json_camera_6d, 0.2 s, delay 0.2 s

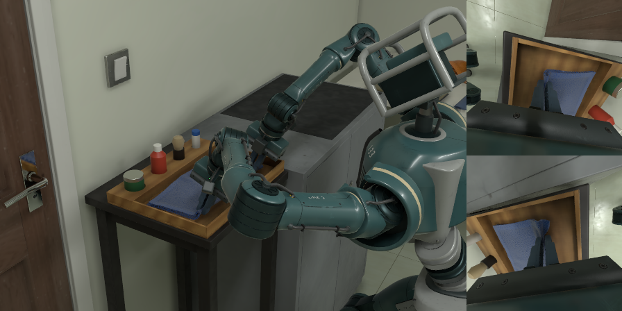R 54 31 1574, -34 73 59, 79 57 -24, 6. L -71 125 1384, -33 74 59, -79 -56 25, 5. Base. Camera 767, 0 -89 -45
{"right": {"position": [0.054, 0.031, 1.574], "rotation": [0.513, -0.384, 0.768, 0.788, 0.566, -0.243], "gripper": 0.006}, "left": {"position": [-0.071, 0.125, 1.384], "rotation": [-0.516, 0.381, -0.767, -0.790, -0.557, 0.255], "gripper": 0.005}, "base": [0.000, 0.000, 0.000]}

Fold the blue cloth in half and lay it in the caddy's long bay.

{"right": {"position": [0.054, 0.030, 1.574], "rotation": [0.513, -0.384, 0.768, 0.788, 0.567, -0.242], "gripper": 0.026}, "left": {"position": [-0.071, 0.125, 1.384], "rotation": [-0.516, 0.381, -0.767, -0.790, -0.558, 0.254], "gripper": 0.026}, "base": [0.000, 0.000, 0.000]}
